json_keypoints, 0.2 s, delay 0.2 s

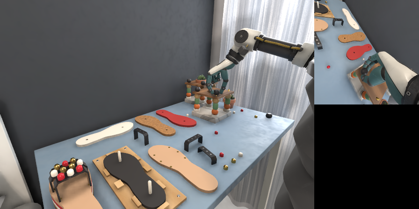R 478 -377 149, -4 -2 -100, 90 43 -4, 18, tips 16 29 124, 24 64 125, 7 61 126, -10 42 56, -22 42 51. Base. Camera 129 296 346, 70 -63 -33, -68 -73 -4
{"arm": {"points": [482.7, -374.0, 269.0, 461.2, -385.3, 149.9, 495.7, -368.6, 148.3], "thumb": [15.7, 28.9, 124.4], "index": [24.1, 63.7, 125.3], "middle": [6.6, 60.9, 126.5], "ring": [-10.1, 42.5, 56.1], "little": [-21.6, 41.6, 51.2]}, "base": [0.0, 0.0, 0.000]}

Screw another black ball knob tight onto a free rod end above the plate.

{"arm": {"points": [481.9, -379.8, 268.4, 466.2, -373.3, 149.1, 487.6, -383.7, 148.0], "thumb": [16.9, 40.7, 121.4], "index": [22.5, 55.1, 122.5], "middle": [6.2, 53.1, 123.4], "ring": [-10.6, 42.1, 56.4], "little": [-21.3, 41.7, 52.0]}, "base": [-0.1, 0.0, -0.001]}
